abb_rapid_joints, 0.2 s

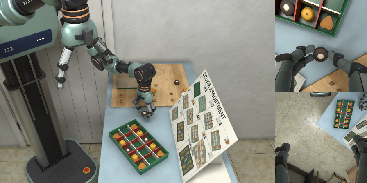R joints 108 -21 10 7 -116 -67, 624 -11 1379, 0 0 -100, 0 100 0, 126, tips 0 -75 146, 12 74 147, -12 74 147. L joints 16 15 92 16 -108 9, 496 328 922, 0 0 -100, -99 -15 0, 27, tips 0 23 146, 12 -21 147, -12 -23 147. Torso joints 830. Base. Camera 1111 -264 1741, -58 52 -63, 67 74 0
T_ROB_R: MoveAbsJ [108.2,-20.8,9.6,7.0,-116.4,-67.0], vmax, fine, tool0;
T_ROB_R: g_MoveTo 126.1;
T_ROB_R: Set_thumb [0.0,-74.9,145.6];
T_ROB_R: Set_index [11.5,73.7,146.7];
T_ROB_R: Set_middle [-11.5,73.7,146.7];
T_ROB_L: MoveAbsJ [15.9,15.4,91.8,15.6,-107.7,9.3], vmax, fine, tool0;
T_ROB_L: g_MoveTo 27.0;
T_ROB_L: Set_thumb [0.0,22.6,146.0];
T_ROB_L: Set_index [11.5,-20.6,146.8];
T_ROB_L: Set_middle [-11.5,-22.5,147.0];
Set_torso [829.7];
Set_base [0.0,0.0,0.0];

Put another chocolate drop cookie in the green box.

T_ROB_R: MoveAbsJ [107.6,-20.8,10.7,6.8,-117.0,-67.0], vmax, fine, tool0;
T_ROB_R: Set_index [11.5,73.6,146.8];
T_ROB_R: Set_middle [-11.5,73.6,146.8];
T_ROB_L: MoveAbsJ [19.0,5.6,89.4,5.8,-108.3,8.7], vmax, fine, tool0;
T_ROB_L: g_MoveTo 24.5;
T_ROB_L: Set_thumb [0.0,21.6,145.0];
T_ROB_L: Set_index [11.5,-20.5,146.9];
T_ROB_L: Set_middle [-11.5,-20.5,146.6];
Set_base [0.0,0.1,0.0];
